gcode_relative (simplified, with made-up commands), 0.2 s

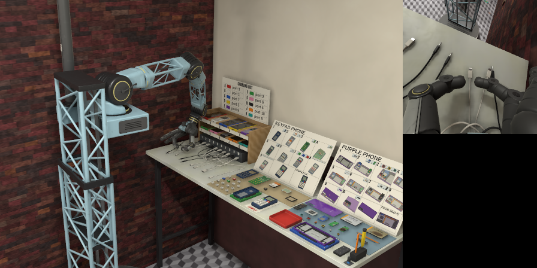R 617 313 35, -59 -11 -80, -34 93 12, 17, tips 0 -21 158, 30 124 157, 0 19 160, -30 125 157. Camera -784 -1840 1063, 55 76 -34, 81 -58 1

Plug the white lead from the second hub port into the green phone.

G91 G1 X-0.4 Y0.5 Z-1.7 A0.0 B0.0 C0.0 S16.9
